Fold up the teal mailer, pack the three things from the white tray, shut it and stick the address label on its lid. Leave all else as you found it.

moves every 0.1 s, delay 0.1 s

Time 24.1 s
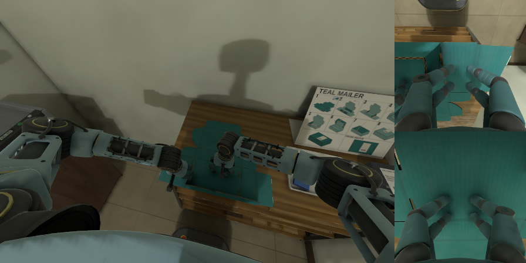C553 R528668324500600500403500523036t519473631i519526631m481526631r481475631e583585279 L482661317504598517402500522018t519518631i519483631m481482631r481518631e410577304

Ri500501501 L537506488488500503500
Rm500499500 L530510477i500498500e531511507
L520512467m500501499
L511513462502500499500
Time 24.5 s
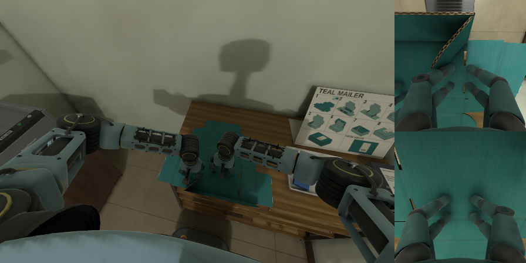C553 R528668324500600500403500522036t519474631i519526631m481527631r481474631e583585279 L494663315500600500402500522020t519518631i519482631m481481632r481518631e423580309

Rm500498500 L505509468503500499500
Rr500501500
L500489494
L499471503
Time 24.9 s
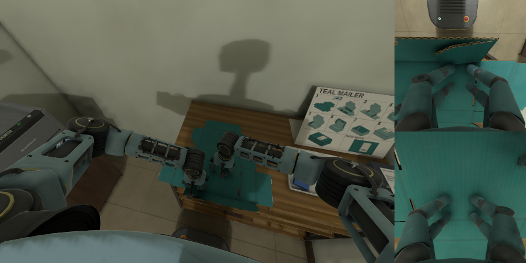C553 R528668324500600500403500522036t519474631i519526631m481527631r481474631e583585279 L498666305501600503402500522018t519518631i519484630m481482631r481518631e426583308

Rt500501500 L500453510i500496501
Ri500500501m500497500 L500445514i500497501
L495458526500497497500i500499500
Ri500500501 L487478541501493491500i500501500
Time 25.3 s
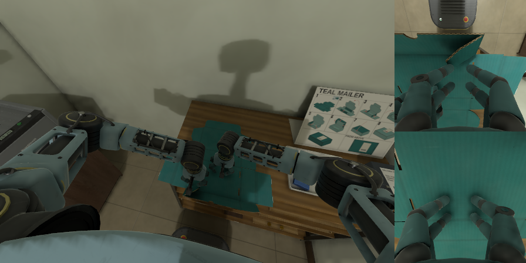C553 R528668324500600500403500522036t519474631i519526631m481526631r481475631e583585279 L497653307501600503402501522021t519518631i519481631m481482631r481518631e423578310

Rt500502500i500499500 L481496555501489487500e463487489
R502510498t500499501i500502500m500499500r500497500 L477503561502487484500
R503499500t500496501i500505500m500502500r500494500 L477505562502487484500
R505484504i500506500r500493500 L479505562503487484500
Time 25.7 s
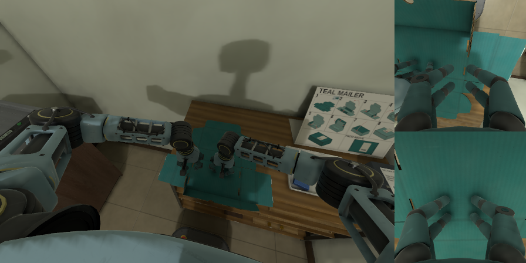C553 R528668324500600500403500522036t519474631i519526631m481526631r481475631e583585279 L492648323514599505402513512020t519518631i519482631m481482631r481518631e413573307

R511478516t500495500i500506500m500503500r500496500 L483507561504488484500
R517480530i500502500r500499500 L488507560505488485500
R523490541t500500499i500499500m500502500 L493509560507489486500
R525497546500499500500t500503500i500498500m500497500r500502500 L497511561507489487500
